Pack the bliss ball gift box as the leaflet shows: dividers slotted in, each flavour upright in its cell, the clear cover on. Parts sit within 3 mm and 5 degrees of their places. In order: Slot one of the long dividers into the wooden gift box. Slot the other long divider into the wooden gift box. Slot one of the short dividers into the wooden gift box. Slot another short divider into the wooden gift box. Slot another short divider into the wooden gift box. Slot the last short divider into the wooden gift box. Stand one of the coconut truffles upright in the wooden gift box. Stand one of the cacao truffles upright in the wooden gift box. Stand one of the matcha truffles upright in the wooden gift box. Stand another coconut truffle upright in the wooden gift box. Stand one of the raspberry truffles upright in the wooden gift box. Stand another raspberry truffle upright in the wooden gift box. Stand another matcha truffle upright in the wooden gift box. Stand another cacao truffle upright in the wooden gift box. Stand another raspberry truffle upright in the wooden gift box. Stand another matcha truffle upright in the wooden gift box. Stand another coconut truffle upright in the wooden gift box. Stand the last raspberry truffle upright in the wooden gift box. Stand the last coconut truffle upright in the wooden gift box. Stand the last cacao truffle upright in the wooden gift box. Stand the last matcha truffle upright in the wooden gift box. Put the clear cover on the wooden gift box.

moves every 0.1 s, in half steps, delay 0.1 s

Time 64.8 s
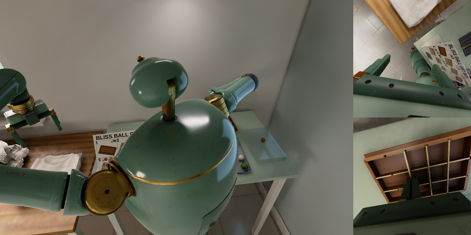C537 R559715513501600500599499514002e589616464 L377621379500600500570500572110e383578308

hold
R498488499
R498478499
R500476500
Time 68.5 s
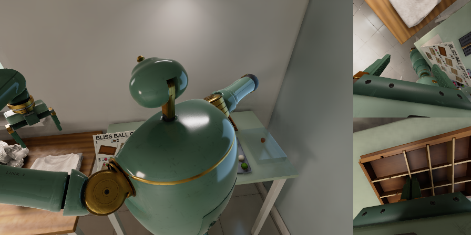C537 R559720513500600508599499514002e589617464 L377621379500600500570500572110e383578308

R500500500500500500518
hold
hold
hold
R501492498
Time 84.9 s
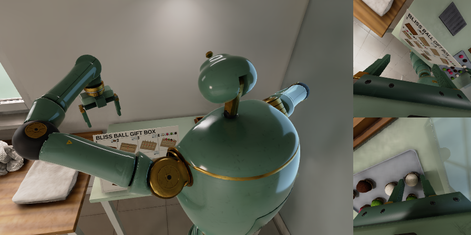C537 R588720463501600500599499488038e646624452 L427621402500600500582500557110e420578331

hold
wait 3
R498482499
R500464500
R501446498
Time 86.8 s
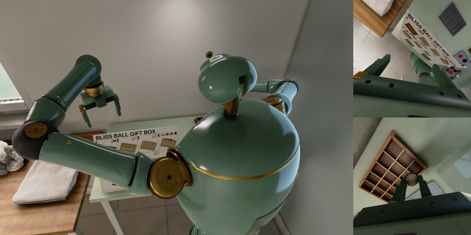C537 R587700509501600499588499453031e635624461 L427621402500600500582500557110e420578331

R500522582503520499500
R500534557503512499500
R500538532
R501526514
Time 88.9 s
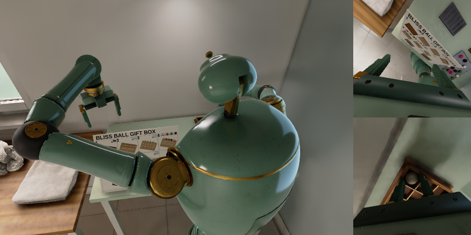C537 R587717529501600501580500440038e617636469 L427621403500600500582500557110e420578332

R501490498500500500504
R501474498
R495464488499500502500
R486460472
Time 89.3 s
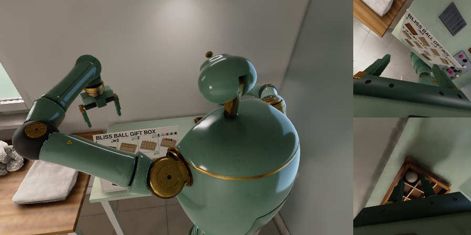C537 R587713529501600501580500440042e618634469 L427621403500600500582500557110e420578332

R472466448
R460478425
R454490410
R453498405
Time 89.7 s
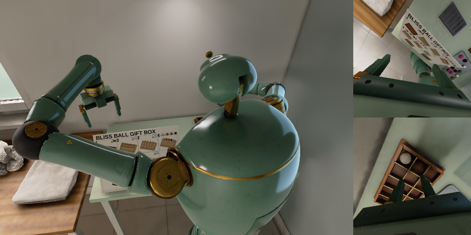C537 R580707516501600502580500440042e626630466 L427621403500600500582500557110e420578332

R451500404
R453500405
R451502404
R450502405
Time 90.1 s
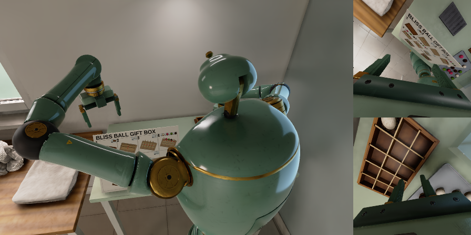C537 R569707495500600502580501440042e630630463 L427621403500600500582500557110e420578332

R452504406
R453510407
R461518423
R474528449
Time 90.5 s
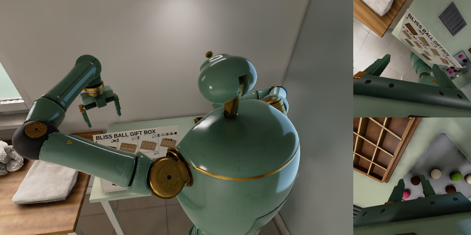C537 R559708475500600502580501440042e628633464 L427621402500600500582500557110e420578332

R485524473e484512505
R495512488
hold
hold
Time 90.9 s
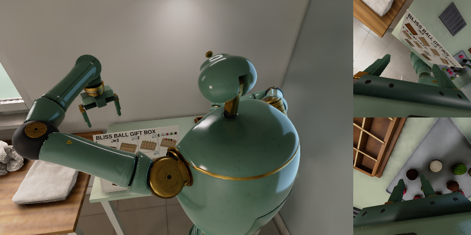C537 R556712470500600501580501440042e625636465 L427621403500600500582500557110e420578332

hold
R500518500500502500500
R500534500
R502536501
R502526501
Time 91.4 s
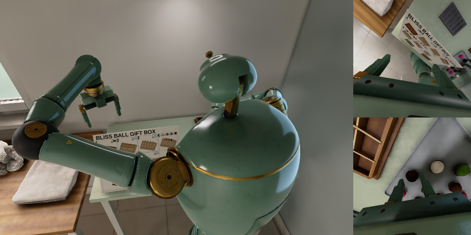C537 R556716470500600501580500440042e624638465 L427621402500600500582500557110e420578331

R501514498
hold
hold
R500500500500500500486
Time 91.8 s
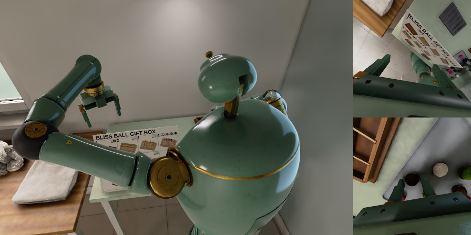C537 R556720470500600501580501440042e623640464 L427621402500600500582500557110e420578331

hold
hold
hold
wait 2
R501482498
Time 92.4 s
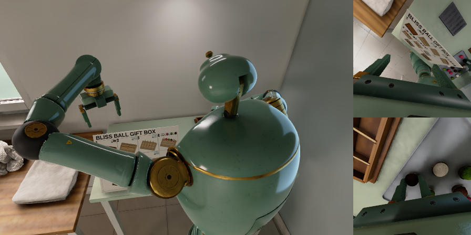C537 R556720470500600501580501440032e623640464 L427621402500600500582500557110e420578331

R501462498
R500446500
R503438506
R512444539
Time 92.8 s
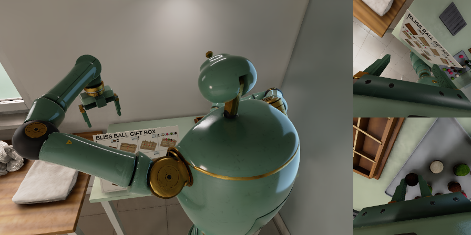C537 R556713470500600501580501440032e625637465 L427621402500600500582500557110e420578332

R523460573499500497500
R531478593
R534490599500500500500
R534496599
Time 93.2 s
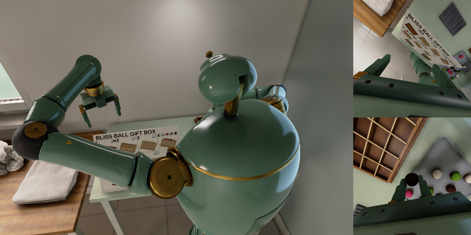C537 R560704484501600500580499440032e627631465 L427621402500600500582500557110e420578331

R534498599
R533500601
R533500601
R532504598
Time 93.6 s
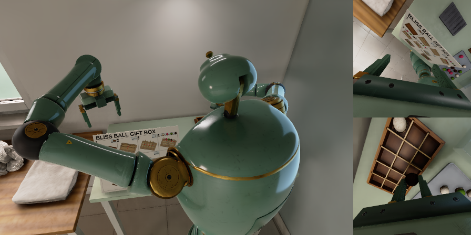C537 R568704506501600500580499440032e625631466 L427621402500600500582500557110e420578331

R531510593503498499500
R525518569
R515522543
R507516520
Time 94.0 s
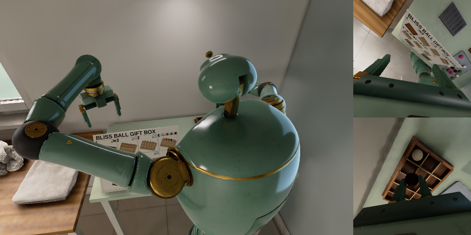C537 R574706525501600500580499440032e617632470 L427621403500600500582500557110e420578331

hold
R500500500502500501500
hold
hold
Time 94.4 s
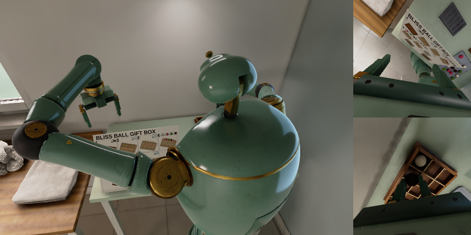C537 R575708528501600501580500440032e615633470 L427621402500600500582500557110e420578331

R499514497
R499528497
R499532497
R500528500
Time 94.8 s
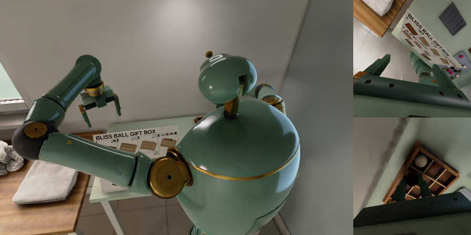C537 R575711528501600501580500440032e614635470 L427621402500600500582500557110e420578331

R500520500
R500514500
R500508500
hold
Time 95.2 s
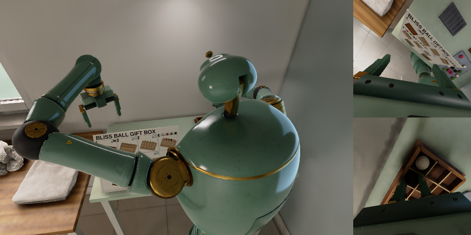C537 R575716528500600501580500440032e612637470 L427621403500600500582500557110e420578332

hold
hold
R501498498500500500510
R501498498500500500507
hold
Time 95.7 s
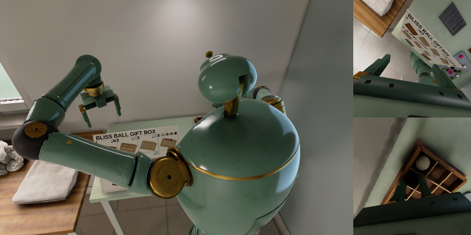C537 R575717528500600501580500440036e612638470 L427621403500600500582500557110e420578331

hold
R500490500500500500504
R500474500
R498462487
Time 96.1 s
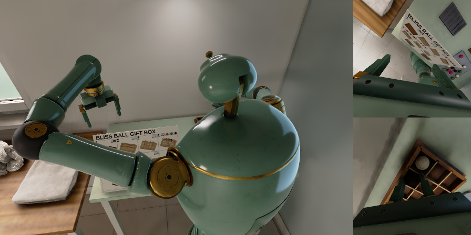C537 R575716528501600501580500440043e612637470 L427621403500600500582500557110e420578331

R492458466
R485466441501494498500
R477480418501482498500
R474492403500474500500
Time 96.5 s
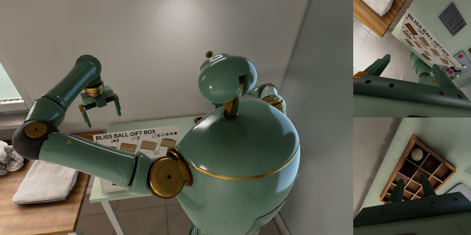C537 R573708521501600502581500442043e619633468 L427621403500600500582500557110e420578332

R473498398497476501500e533486486
R472500395497478501500
R470500394498480499500
R472502395498480499500
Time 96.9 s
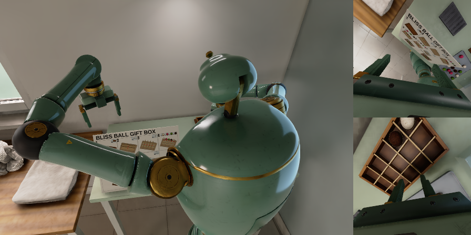C537 R567707499501600503590501457043e627630465 L427621403500600500582500557110e420578332

R472502395497480501500
R472502395497478501500
R472502395498478499500
R473504398498478499500
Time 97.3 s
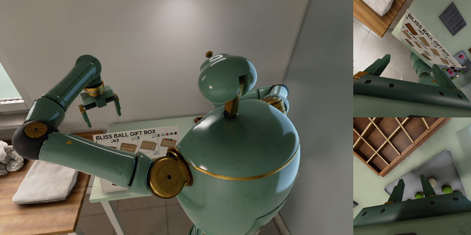C537 R561707476500600502596500472043e629631464 L427621402500600500582500557110e420578332

R473510405498478499500
R480518422500482500500
R486528447
R492526470
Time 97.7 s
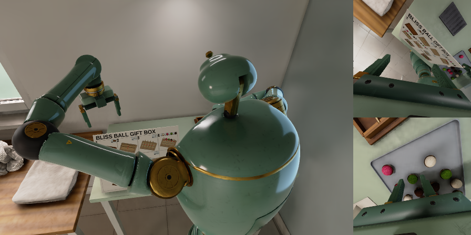C537 R555709456500600503599500487043e624636465 L427621402500600500582500557110e420578332

R497512489
hold
hold
hold
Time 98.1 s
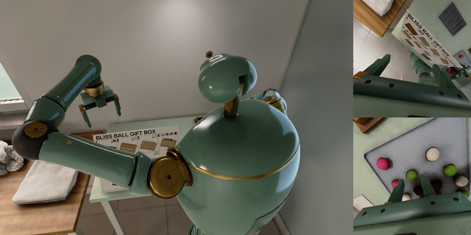C537 R554713452500600502599500488043e622639465 L427621403500600500582500557110e420578332

R500518500
R500534500
R500534500
R500526500
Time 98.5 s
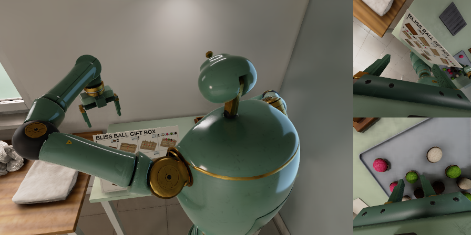C537 R554717452500600502599500488043e622641465 L427621403500600500582500557110e420578331

R500512500500500500500
R500502500
hold
R500500500500500500486
hold
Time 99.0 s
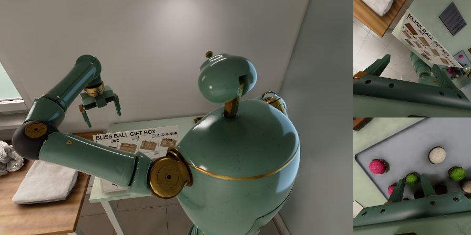C537 R554720452500600502599500488043e621642464 L427621402500600500582500557110e420578331

hold
hold
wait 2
R500482500
R500462500e504476509
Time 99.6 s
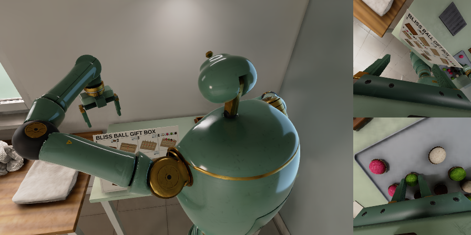C537 R554720452500600502599500488031e621643464 L427621402500600500582500557110e420578331

R502444501499500502500
R502434508
R505444544500508500500
R510464581500516500500
